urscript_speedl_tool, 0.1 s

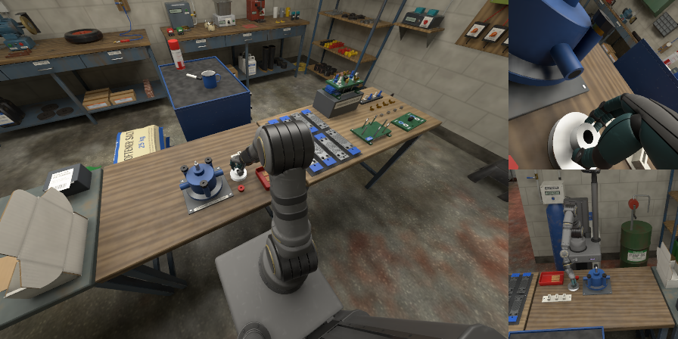R -77 628 501, 0 100 0, -71 0 71, 32, tips 13 15 105, 20 60 106, 5 61 105. Base. Camera 660, 0 78 63, 100 0 0

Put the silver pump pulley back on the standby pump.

speedl(in_tool([0.002, 0.000, -0.004, 0.00, 0.00, 0.00]), a=5)
rq_move(205)
set_thumb([0.009, 0.080, -0.022])
set_index([-0.008, -0.032, -0.013])
set_middle([0.000, -0.036, -0.013])
set_base([0.000, 0.000, 0.00])
